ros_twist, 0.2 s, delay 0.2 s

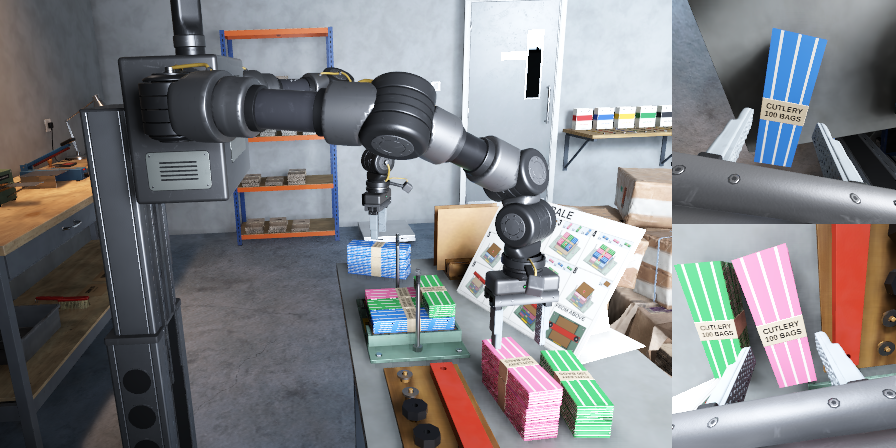R 637 -352 131, 0 0 -100, -100 -9 0, 67. L 472 336 131, 0 0 -100, -41 -91 0, 67. Base. Camera 308 -1191 583, 2 96 -27, 100 -4 -3

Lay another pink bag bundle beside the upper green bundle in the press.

right_twist: {linear: {x: 0.000, y: 0.000, z: 0.000}, angular: {x: 0.00, y: 0.00, z: 0.00}}
right_gripper: {position: 0.067}
left_twist: {linear: {x: 0.000, y: 0.000, z: 0.000}, angular: {x: 0.00, y: 0.00, z: 0.00}}
left_gripper: {position: 0.067}
cmd_vel: {linear: {x: 0.000, y: 0.000}, angular: {z: 0.00}}
